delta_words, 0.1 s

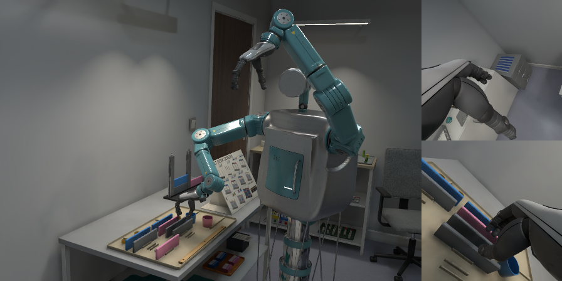R -100 652 1614, -18 98 10, -87 -21 45, 29, tips 15 25 124, 22 69 125, 4 69 125. L 122 44 1180, 0 100 0, 84 0 55, 96, tips 15 12 123, 21 -106 124, 4 -106 125. Base. Camera 750, 1 18 98, 100 -4 0

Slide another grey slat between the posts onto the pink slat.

R down 6 near 2 tipaway 0 close 1t500500500i500500500m500499500 L away 1
